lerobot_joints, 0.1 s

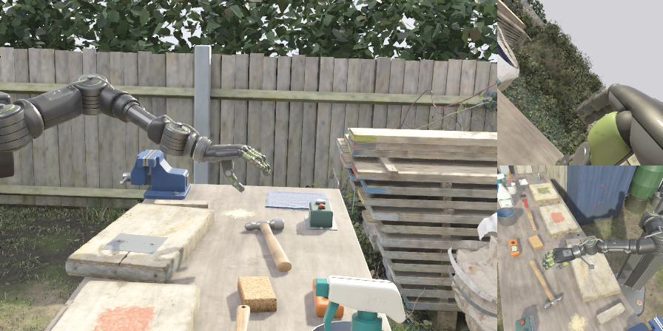R joints 107 -15 -70 102 -18 29 77, 511 -545 168, 31 -50 -81, 59 -57 58, 60, tips 16 12 113, 25 88 113, 6 88 115, -12 88 111, -28 88 95. Torso joints 790. Camera -514 -1638 537, 66 72 -22, 74 -67 3
{"j1.pos": 107.4, "j2.pos": -14.8, "j3.pos": -70.0, "j4.pos": 101.7, "j5.pos": -17.5, "j6.pos": 29.3, "j7.pos": 77.0, "grip.pos": 72, "thumb_x.pos": 16.1, "thumb_y.pos": 11.7, "thumb_z.pos": 113.0, "index_x.pos": 24.6, "index_y.pos": 88.0, "index_z.pos": 112.7, "middle_x.pos": 6.4, "middle_y.pos": 87.5, "middle_z.pos": 114.6, "ring_x.pos": -11.6, "ring_y.pos": 88.2, "ring_z.pos": 111.3, "little_x.pos": -28.3, "little_y.pos": 87.9, "little_z.pos": 95.5, "t1.pos": 789.6}

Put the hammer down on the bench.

{"done": true}
